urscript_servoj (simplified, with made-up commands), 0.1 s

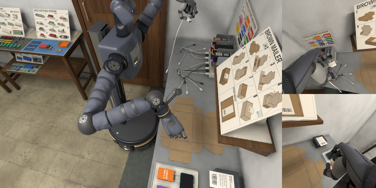R joints 63 85 -50 123 -120 80 -91, 499 -399 1048, 24 24 -94, 71 -71 0, 13, tips 17 28 106, 17 67 108, 6 43 74, -10 40 66, -22 39 60. L joints 150 36 -92 107 -72 106 -74, 397 125 1320, 12 -19 -97, -83 -56 1, 4, tips 19 -33 106, 19 -59 108, 6 -45 62, -10 -43 56, -22 -42 51. Torso joints 666. Base. Camera 504 -806 1804, -27 58 -77, 93 35 -6
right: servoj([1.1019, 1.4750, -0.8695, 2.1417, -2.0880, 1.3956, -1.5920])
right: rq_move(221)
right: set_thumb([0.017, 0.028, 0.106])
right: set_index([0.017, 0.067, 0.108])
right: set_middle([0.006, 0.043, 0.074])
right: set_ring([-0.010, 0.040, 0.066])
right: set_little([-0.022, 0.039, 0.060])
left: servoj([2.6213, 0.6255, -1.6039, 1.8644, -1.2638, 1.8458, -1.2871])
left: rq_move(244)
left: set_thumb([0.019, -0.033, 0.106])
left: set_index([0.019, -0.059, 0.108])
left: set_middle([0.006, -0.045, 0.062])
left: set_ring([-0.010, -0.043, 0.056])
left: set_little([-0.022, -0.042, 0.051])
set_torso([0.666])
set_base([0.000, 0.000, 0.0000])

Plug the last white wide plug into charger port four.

right: set_thumb([0.017, 0.027, 0.106])
right: set_index([0.017, 0.068, 0.107])
right: set_little([-0.021, 0.039, 0.060])
left: rq_move(255)
left: set_thumb([0.019, -0.042, 0.102])
left: set_index([0.020, -0.049, 0.102])
left: set_middle([0.006, -0.044, 0.063])
left: set_ring([-0.010, -0.043, 0.055])
left: set_little([-0.021, -0.042, 0.050])
